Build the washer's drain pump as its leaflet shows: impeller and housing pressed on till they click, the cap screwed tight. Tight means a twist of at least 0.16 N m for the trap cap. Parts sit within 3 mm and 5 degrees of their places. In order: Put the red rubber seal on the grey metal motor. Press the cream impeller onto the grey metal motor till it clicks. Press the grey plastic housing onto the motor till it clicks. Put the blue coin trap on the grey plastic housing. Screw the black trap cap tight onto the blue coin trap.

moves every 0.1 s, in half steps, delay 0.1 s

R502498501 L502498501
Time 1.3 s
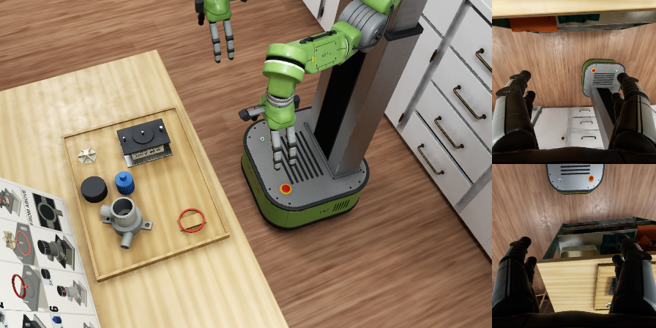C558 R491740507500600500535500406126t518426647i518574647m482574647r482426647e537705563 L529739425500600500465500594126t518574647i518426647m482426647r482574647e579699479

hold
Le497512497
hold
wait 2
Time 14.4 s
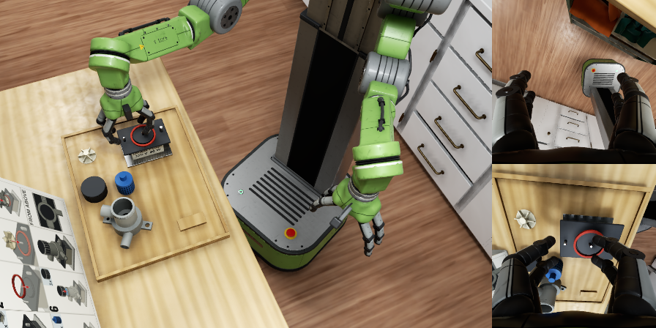C558 R439748433500600500587500549054t519465646i518535647m482536646r482465646e492699490 L567739370500600500426500567126t518574647i518426647m482426647r482574647e586700441

R402518471499468502500t500504500i500497500m500496500r500503500
R411530473499470502500t500507499i500489498m500489498r500511498
R433544481499478502500t500501500i500498500m500499500r500502500
R458552488497486503500t500503499i500494499m500495499r500505499
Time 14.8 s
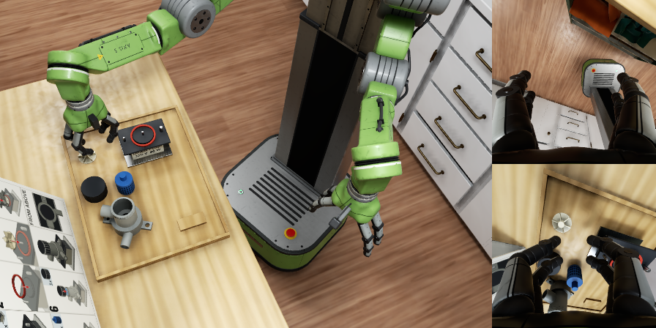C558 R419753427501600501574498567034t519475646i518525646m482526646r482475646e477693479 L566739370500600500426500567126t518574647i518426647m482426647r482574647e586700441

R481548495t500513496i500482494m500482494r500518494
R494534501497496503500t500501500i500497500m500498500r500502500
R500520503499496502500t500508498i500488496m500488497r500512497
R502510501499492502500t500493503i500510504m500509504r500490504
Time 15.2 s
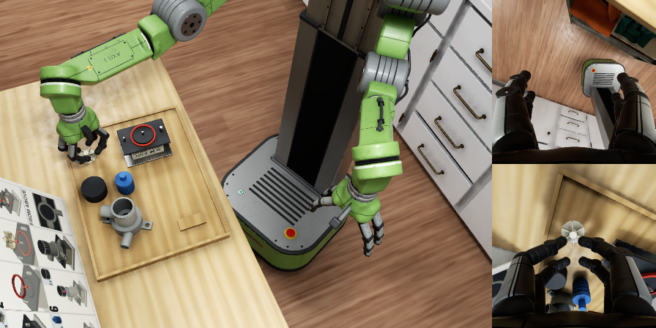C558 R415762426501600500571499571018t519481644i518515644m482516644r482485644e473693477 L567739370500600500426500567126t518574647i518426647m482426647r482574647e586700441

R502504501
Ri500510503
hold
hold
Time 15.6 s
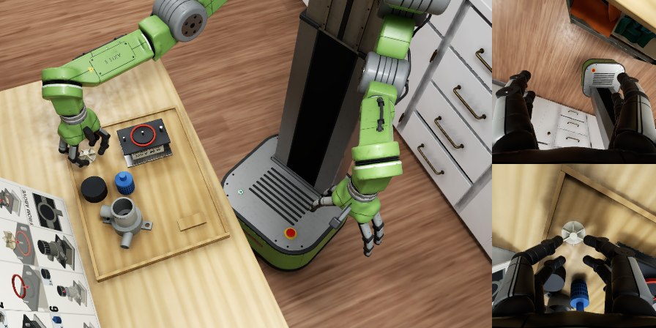C558 R415763426500600500568500573030t519476646i518522647m482522646r482478647e473693477 L567739370500600500426500567126t518574647i518426647m482426647r482574647e586700441

R500510503
R500520503
R500524503
R500522500
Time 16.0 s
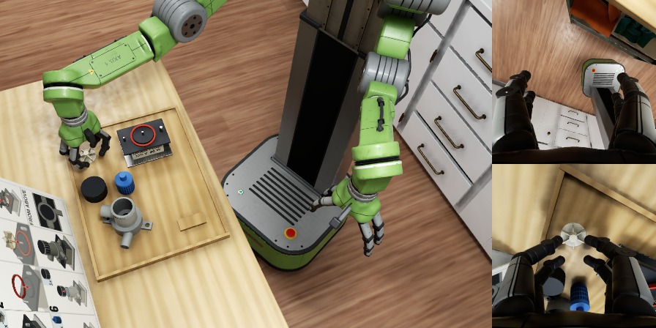C558 R415766426500600500568500573032t519476647i518524647m482524647r482476647e473694477 L567739370500600500426500567126t518574647i518426647m482426647r482574647e586700441

R500516500
R502510501
hold
hold
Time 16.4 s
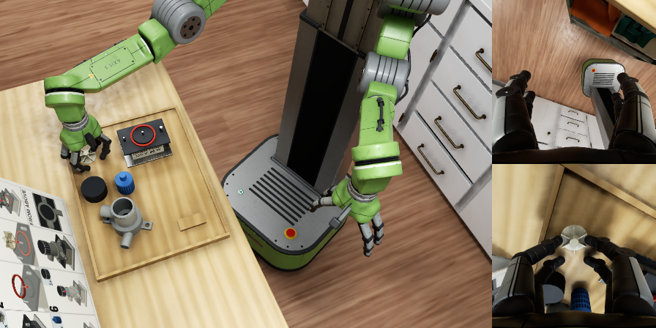C558 R415769426500600500568500573032t519476647i518524647m482524647r482476647e472695476 L567739370500600500426500567126t518574647i518426647m482426647r482574647e586700441

Rt499503500i500497500m500497500r500503500
Rt499505500i500495500m500495500r500505500
Rt500505500m500495500r500505500
Rt500505500i500495500m500495500r500505500
Rt500505500i500495500m500495500r500505500
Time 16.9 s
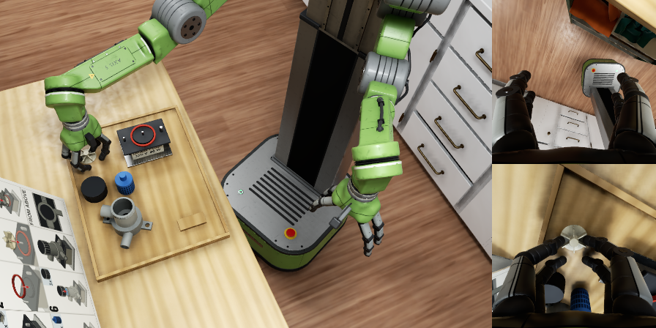C558 R415769426500600500568500573024t518480647i518520647m482520647r482480647e472695476 L567739370500600500426500567126t518574647i518426647m482426647r482574647e586700441

Rt500505500i500495500m500495500r500505500
Rt500505500i500495500m500495500r500505500
Rt500501500i500499500m500495500r500506500
Rt500506498i500491497m500493497r500507497
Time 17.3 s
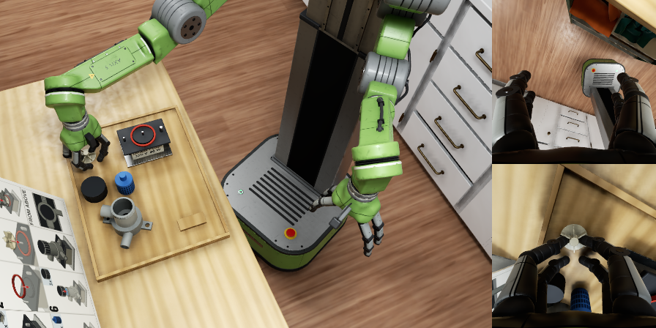C558 R415769426500600500568500573016t518484647i518517647m482514647r482486647e472695476 L567739370500600500426500567126t518574647i518426647m482426647r482574647e586700441

Rt500516492i500477489m500480489r500520489
Rt500525487i500465480m500470481r500530481
Rt500525486i500466479m500473482r500527482
Rt500524486i500467480m500473483r500527483
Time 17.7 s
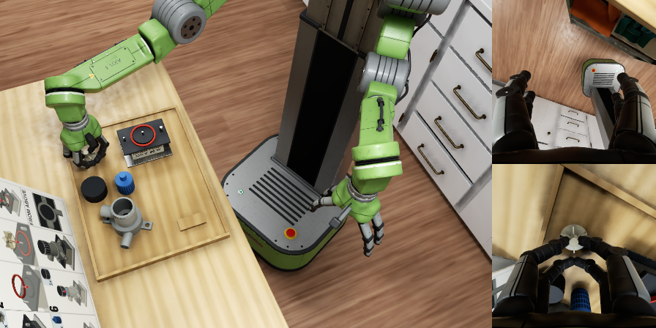C558 R415769426500600500568500573008t518488646i518512645m482505643r482495643e472695476 L567739370500600500426500567126t518574647i518426647m482426647r482574647e586700441

Rt500523487i500469481
hold
Ri500468481
hold
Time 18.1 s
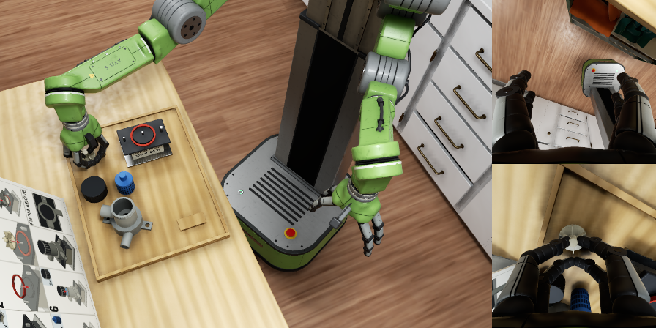C558 R415769426500600500568500573006t518489645i518511645m482505642r482495642e472695476 L567739370500600500426500567126t518574647i518426647m482426647r482574647e586700441

R502494501
R502476501
R503454503500498500500
R513426506500492500500
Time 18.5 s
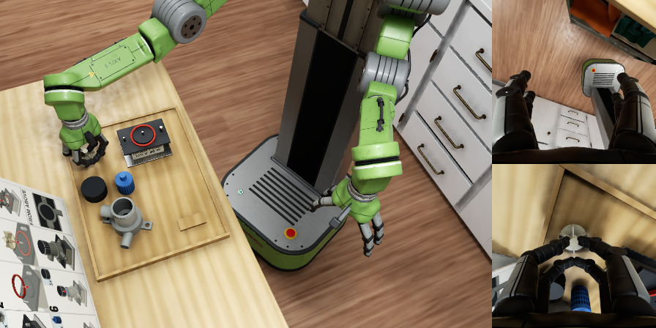C558 R415766426500600500568500573007t518489645i518512645m482505642r482495642e472694477 L567739370500600500426500567126t518574647i518426647m482426647r482574647e586700441

R529414509500486500500
R563428515500482500500
R593454523501480498500
R610476527501482498500
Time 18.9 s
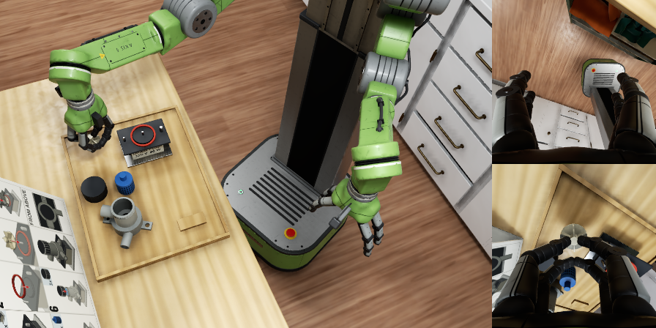C558 R423751428499600499561501579007t518489645i518512646m482505642r482495642e478693480 L567739370500600500426500567126t518574647i518426647m482426647r482574647e586700441

R610484527501482498500t500523488i500466479
R602490525503484497500
R589494522503486497500
R565502515503490497500
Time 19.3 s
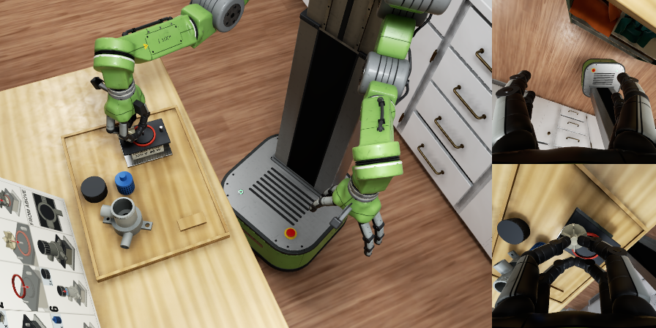C558 R445748433499600499551501586007t518489645i518512646m482505642r482495642e494698490 L567739370500600500426500567126t518574647i518426647m482426647r482574647e586700441

R544506510501492498500
R522506505
R507506504
hold
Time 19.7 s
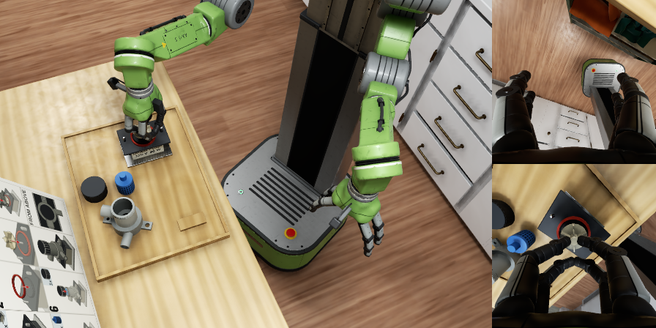C558 R453749434499600500547501588007t518489645i518512646m482505642r482495642e500699494 L567739370500600500426500567126t518574647i518426647m482426647r482574647e586700441

hold
hold
R506498484
R509498464
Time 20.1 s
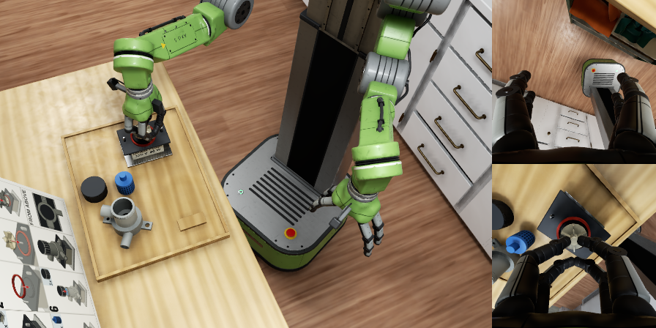C558 R452749434500600500547500588007t518489645i518512646m482505642r482495642e500699494 L567739370500600500426500567126t518574647i518426647m482426647r482574647e586700441

R511496446
R511498439
R511508449
R507518467
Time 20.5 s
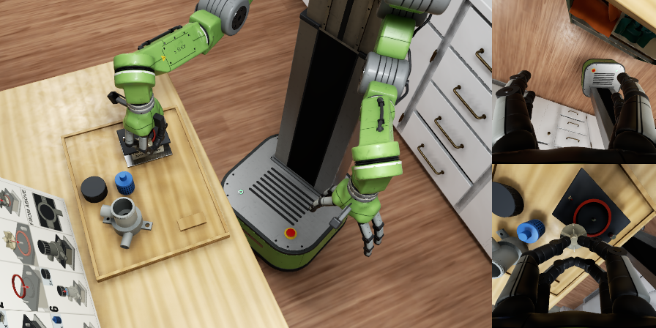C558 R455749423500600500547500588007t518489645i518512646m482505642r482495642e497698487 L567739370500600500426500567126t518574647i518426647m482426647r482574647e586700441

R503524487
R501522498
R500514503
hold
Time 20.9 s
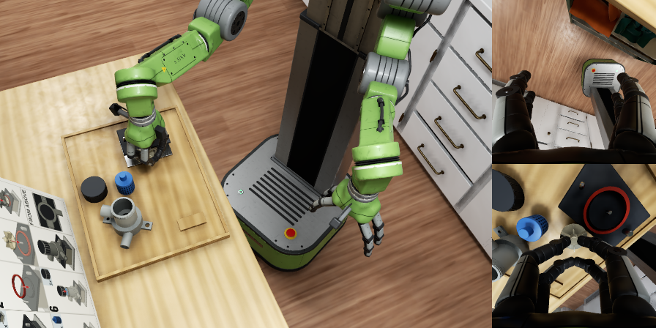C558 R455754420500600500547500588007t518489645i518512646m482505642r482495642e496699484 L567739370500600500426500567126t518574647i518426647m482426647r482574647e586700441

hold
hold
R501500506
R500500510
R500500513
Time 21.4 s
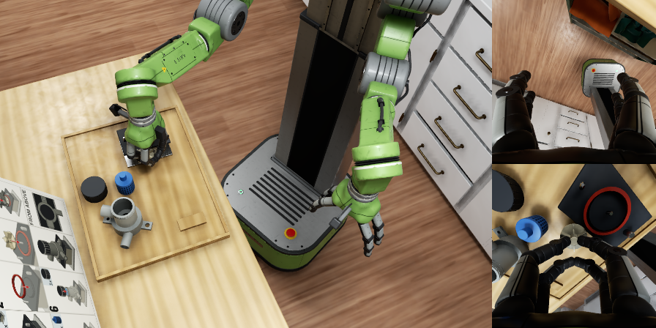C558 R455754420500600500547500588007t518489645i518512646m482505642r482495642e496700485 L567739370500600500426500567126t518574647i518426647m482426647r482574647e586700441

R500500510
R499500507
R499500507
hold
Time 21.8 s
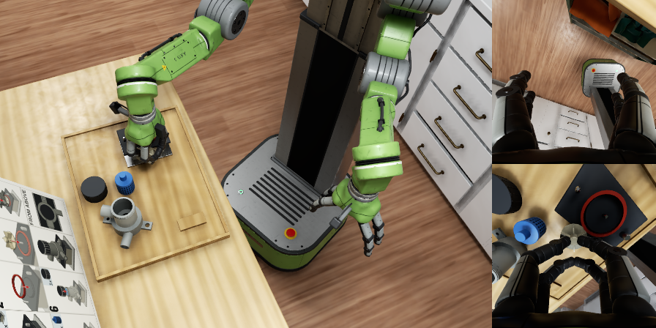C558 R455754422500600500547500588007t518489645i518512646m482505642r482495642e497700486 L567739370500600500426500567126t518574647i518426647m482426647r482574647e586700441

hold
hold
R500484500
R502468501
R498462514
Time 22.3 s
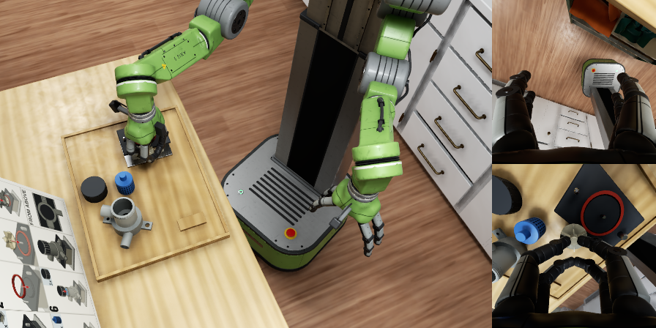C558 R455752422500600500547500588007t518489645i518512646m482505642r482495642e497700486 L567739370500600500426500567126t518574647i518426647m482426647r482574647e586700441

R495468535
R492482550
R491496558
R492502550
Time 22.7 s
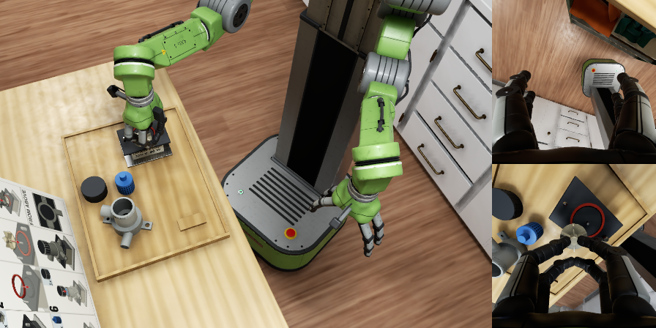C558 R453747429500600499547501588007t518489645i518512646m482505642r482495642e498698490 L567739370500600500426500567126t518574647i518426647m482426647r482574647e586700441

R495500535
R499500517
R498500506
hold
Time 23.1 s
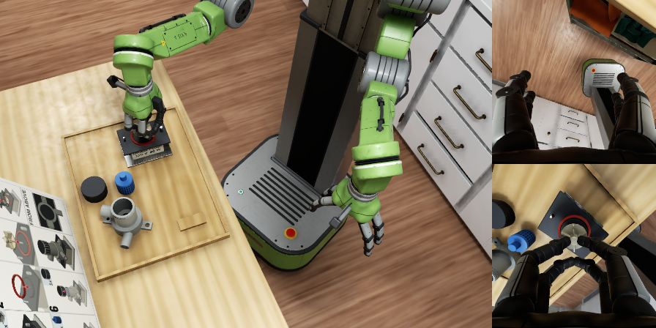C558 R452748435500600499547501588007t518489645i518512646m482505642r482495642e500699495 L567739370500600500426500567126t518574647i518426647m482426647r482574647e586700441

R502500501
Ri500465478
hold
hold
R502500501
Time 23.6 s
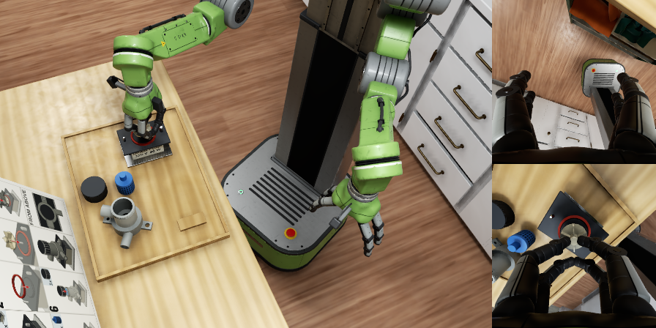C558 R452748435500600500547500588007t518489645i518512646m482505642r482495642e500699495 L567739370500600500426500567126t518574647i518426647m482426647r482574647e586700441

R502504501
R502506501
R500508503
R500508503
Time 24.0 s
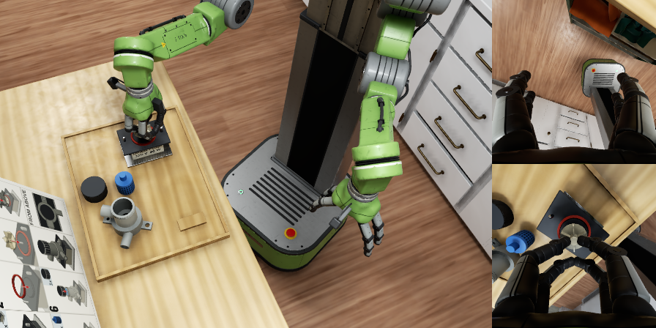C558 R453749435500600500547500588007t518489645i518512646m482505642r482495642e500699495 L567739370500600500426500567126t518574647i518426647m482426647r482574647e586700441

R500510503
R502508501
R502508501
R502508501
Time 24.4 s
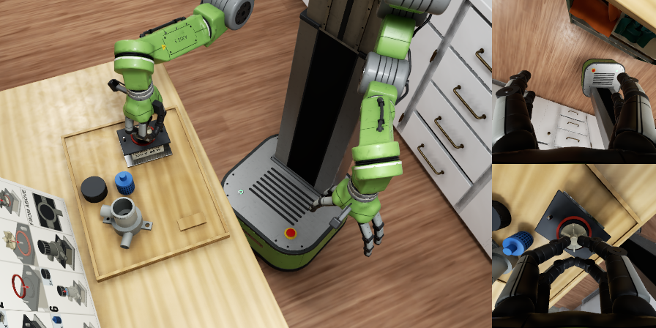C558 R452751435500600500547500588007t518489645i518512646m482505642r482495642e500700495 L567739370500600500426500567126t518574647i518426647m482426647r482574647e586700441

R502510501
R502510501
R503510503
R503510503
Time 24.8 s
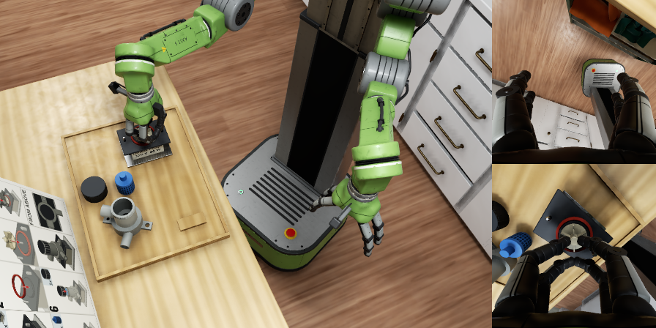C558 R452753435500600500547500588007t518489645i518512646m482505642r482495642e500701495 L567739370500600500426500567126t518574647i518426647m482426647r482574647e586700441

R503512503
R503514503
hold
R503512503
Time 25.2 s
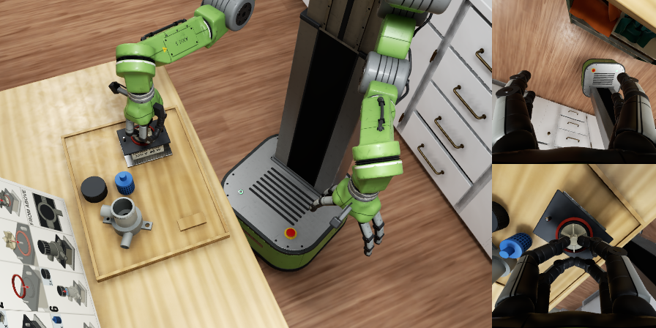C558 R452753435499600500547501588007t518488645i518512645m482505642r482495642e500701495 L567739370500600500426500567126t518574647i518426647m482426647r482574647e586700441

R503508503
R503502503
R503498503
R503496503
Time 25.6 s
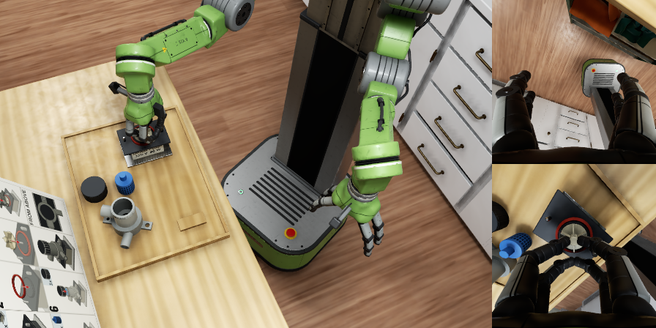C558 R452753435499600500547500588007t518488645i518512645m482505642r482495642e500701495 L567739370500600500426500567126t518574647i518426647m482426647r482574647e586700441

hold
hold
Rt500515493i500478489m500483491r500517491
Rt500503499i500496499m500497499r500503499
Rt500499500i500501500m500501500r500499500
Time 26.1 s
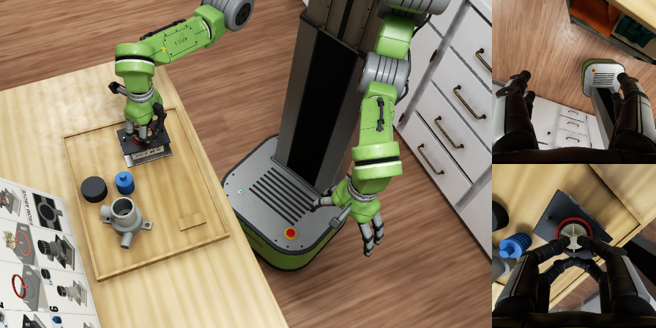C558 R452753435500600500547500588008t518488646i518512646m482505643r482495643e500701495 L567739370500600500426500567126t518574647i518426647m482426647r482574647e586700441

Rt500499500i500502500m500501500r500499500
R502498501t500499499m500501499r500499499
Rt500498500i500502500m500502500r500498500
Rt500497500i500504500m500503500r500497500
Rt500497500i500505500
Ri500503500
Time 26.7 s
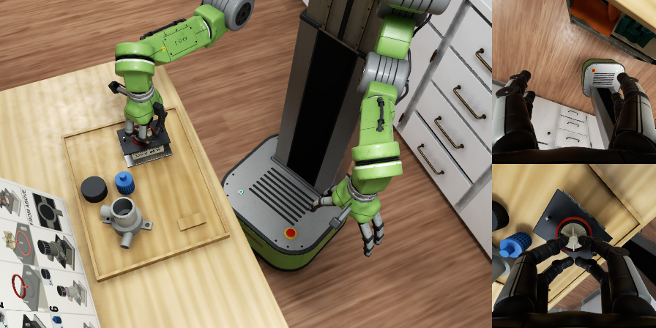C558 R453752435500600500547500588014t518485646i518515646m482508643r482492643e500701495 L567739370500600500426500567126t518574647i518426647m482426647r482574647e586700441

Rm500503501r500496501
R500492500500498500500t500496500i500504500m500509502r500491502
R500474497500494500500t500490501i500509501m500516503r500484503e497482495
R498460483500484500500t500485501i500515501m500520503r500480503e488470483 Le500500500
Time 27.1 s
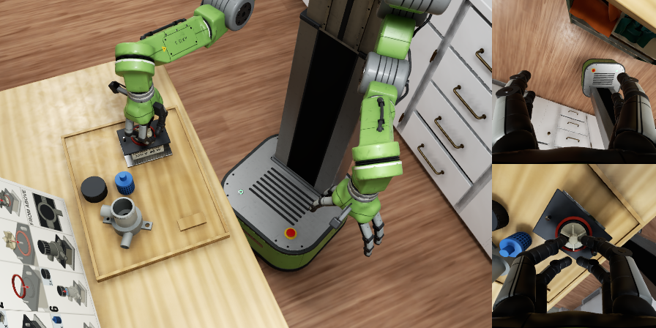C558 R453752435500600500547500589021t518481646i518519646m482512644r482487644e500701495 L567739370500600500426500567126t518574647i518426647m482426647r482574647e586700441

R493454452500470500500t500486500i500514500m500518501r500482501
R489462426500458500500i500510500
R484478406500454500500m500506500r500494500
R485494399500454500500t500499500
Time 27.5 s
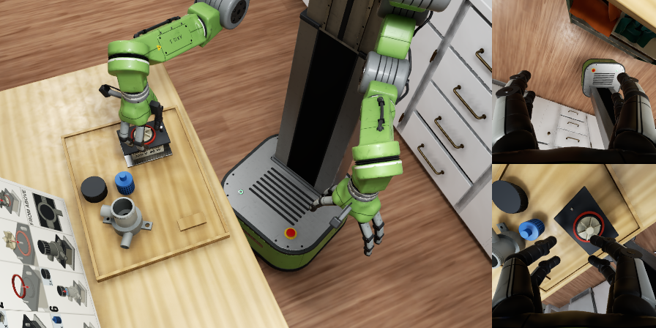C558 R451744426500600500529500596052t518465646i518533646m482533646r482467646e496694487 L567739370500600500426500567126t518574647i518426647m482426647r482574647e586700441

R485498396497454500500
R485500396497452500500
R485500399497454500500
R485500405496456502500
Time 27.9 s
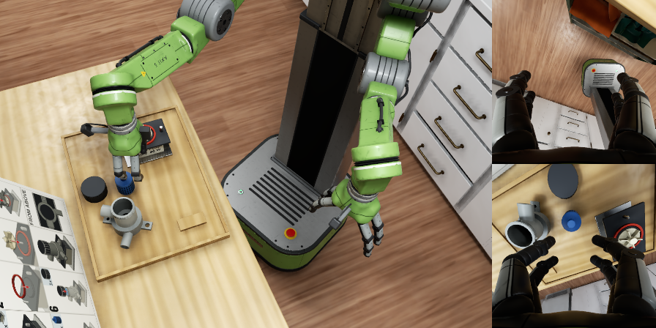C558 R447744404501600501495499600055t518464646i518535647m482535647r482465647e487686469 L567740370500600500426500567126t518574647i518426647m482426647r482574647e586700441

R486504416496462502500
R489506431496470502500
R493506452496478502500
R496508473497486500500
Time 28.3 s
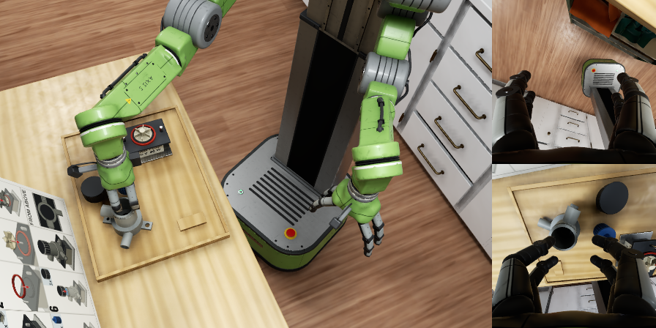C558 R445745386500600501468499595055t518464646i518535647m482535647r482465647e482676453 L567739370500600500426500567126t518574647i518426647m482426647r482574647e586700441

R498506490497494500500
R500502500
R499500504
hold
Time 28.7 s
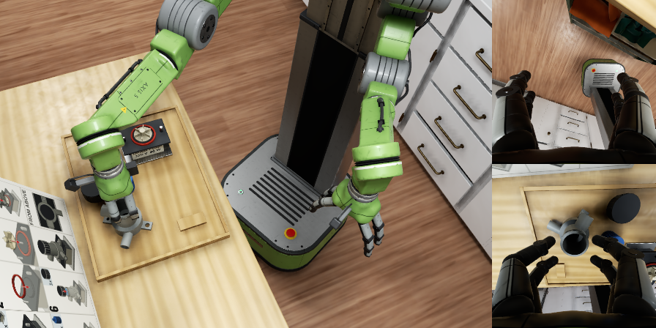C558 R444746382500600500462500593055t518464646i518535647m482535647r482465647e480673450 L567739370500600500426500567126t518574647i518426647m482426647r482574647e586700441

R500500503
hold
hold
hold
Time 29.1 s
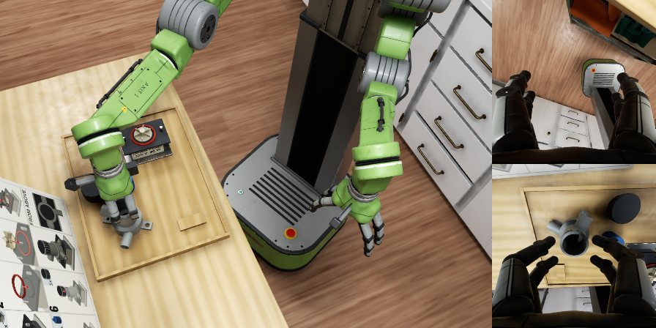C558 R444746382500600500462500593055t518464646i518535647m482535647r482465647e480673450 L567739370500600500426500567126t518574647i518426647m482426647r482574647e586700441

hold
hold
R501498506
hold
R501498506
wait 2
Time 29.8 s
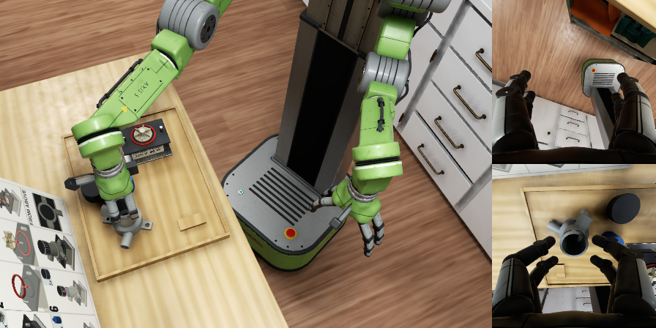C558 R444746382500600500462500593055t518464646i518535647m482535647r482465647e480674450 L567739370500600500426500567126t518574647i518426647m482426647r482574647e586700441

hold
R500510503
R499524502
R499530502
R500526503
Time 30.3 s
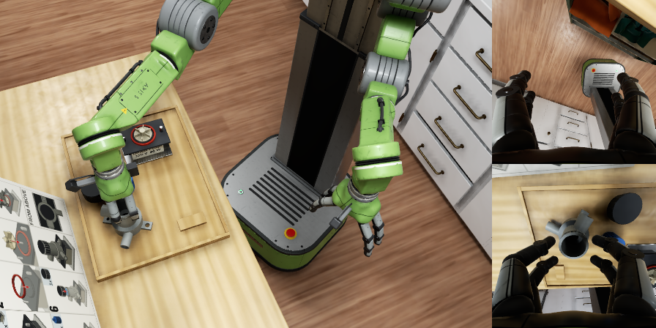C558 R444749383500600500462500593055t518464646i518535647m482535647r482465647e480674450 L567739370500600500426500567126t518574647i518426647m482426647r482574647e586700441

R502518504
R500510503
hold
hold
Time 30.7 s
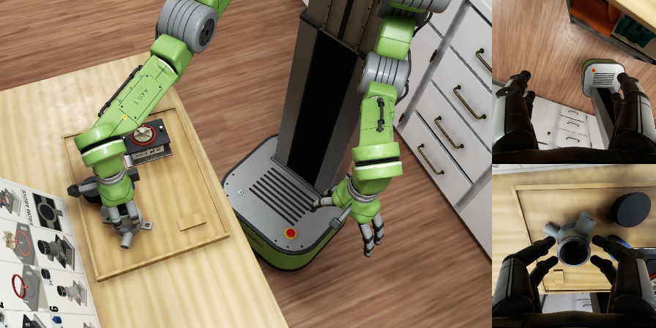C558 R444753382500600500462500593055t518464646i518535647m482535647r482465647e480675449 L567739370500600500426500567126t518574647i518426647m482426647r482574647e586700441

hold
Rt500502500i500497500m500497500r500503500
Rt500508500i500492500m500492500r500508500
Rt500512500i500488500m500488500r500512500
Rt500508500i500492500m500492500r500508500
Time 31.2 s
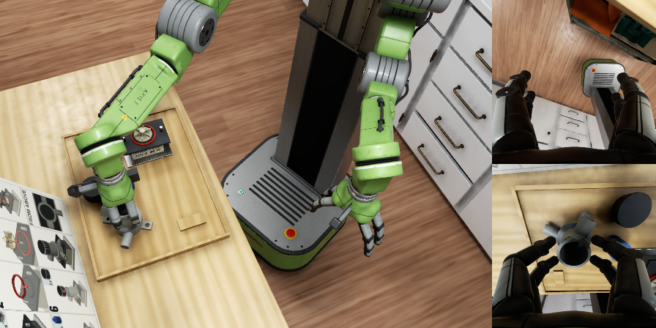C558 R444753382500600500462500593050t518467646i518533647m482533647r482467647e480675449 L567739370500600500426500567126t518574647i518426647m482426647r482574647e586700441

Rt500507498i500489497m500489497r500511497
Rt500515495i500477492m500476491r500524491
Rt500525490i500464484m500463483r500537483
Rt500525490i500464483m500463483r500538482
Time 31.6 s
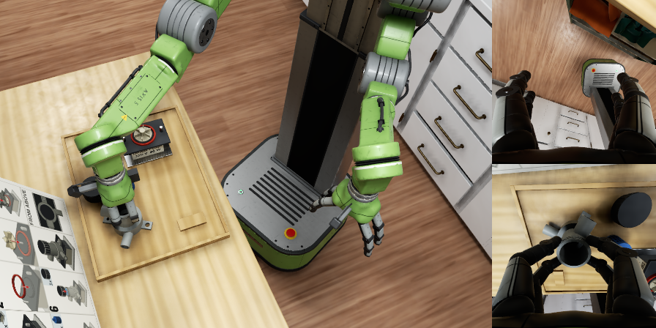C558 R444753382500600500462500593034t518475646i518525646m482526646r482474646e480675449 L567739370500600500426500567126t518574647i518426647m482426647r482574647e586700441

hold
Rt499521491i500469486m500468486r500534485
Rt499515494i500476491m500475491r500527490
hold
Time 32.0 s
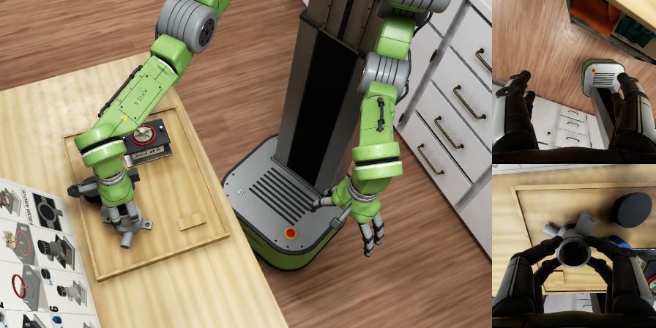C558 R444753382500600500462500593031t519476645i518524646m482524646r482475646e480675449 L567739370500600500426500567126t518574647i518426647m482426647r482574647e586700441

hold
R502478504i500476491
R501454506500498500500
R501428511500490500500t500517494i500474490m500473490r500529489
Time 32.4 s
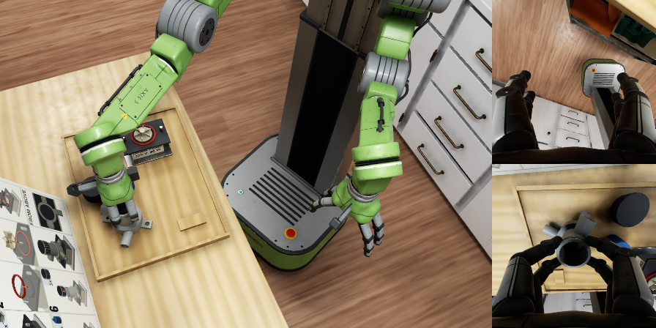C558 R444751382500600500462500593032t519476645i518524646m482524646r482474646e480675450 L567740370500600500426500567126t518574647i518426647m482426647r482574647e586700441

R502416525500482500500t500520492i500471487m500470487r500532486
R507424555500476500500t499522491i500467485m500466485r500536484
R508446584500474500500t499523490i500466483m500465483r500537482
R508466606501474498500i500466484
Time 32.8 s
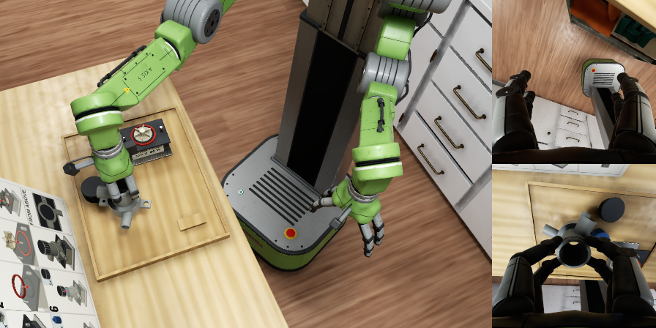C558 R444736389500600499450501587031t519476645i518524646m482524646r482475646e482674456 L567740370500600500426500567126t518574647i518426647m482426647r482574647e586700441

R509476611503474500500
R509482611504476498500
R509484609504476498500
R509484609504476498500
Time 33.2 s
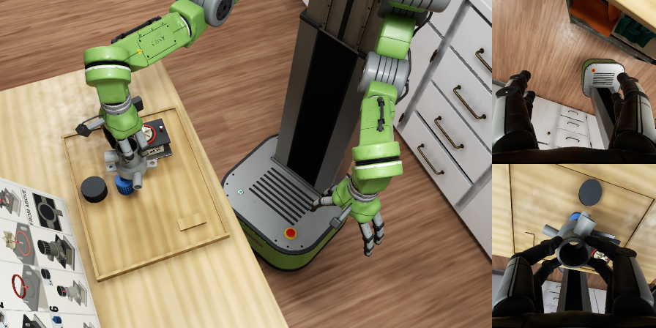C558 R446730412500600498436501577030t519477645i518523645m482524646r482475646e488679474 L567739370500600500426500567126t518574647i518426647m482426647r482574647e586700441

R510486607504476498500e531510572
R508492597503478500500e527518561
R508500582503480500500e523522550
R505510556504486498500e514520530
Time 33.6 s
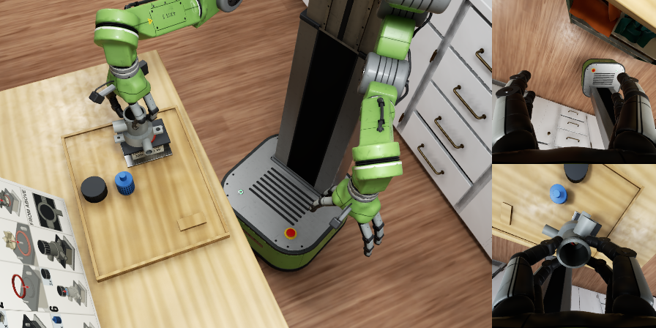C558 R448728432499600498424500565030t519477645i518523645m482524646r482475646e495682489 L567739370500600500426500567126t518574647i518426647m482426647r482574647e586700441

R503518531
R500518513501498498500
hold
R502502504
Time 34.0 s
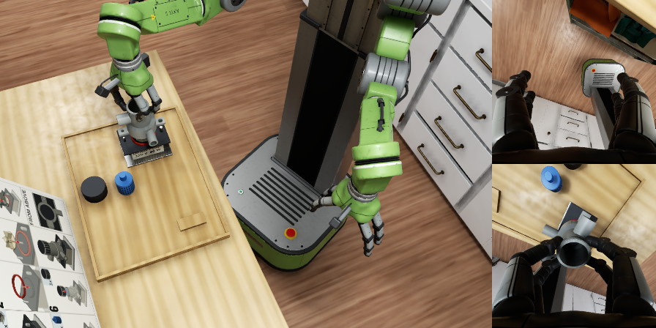C558 R448731437500600499421501562030t519477645i518523645m482524646r482475646e498686494 L567739370500600500426500567126t518574647i518426647m482426647r482574647e586701441

R503500503
hold
hold
hold
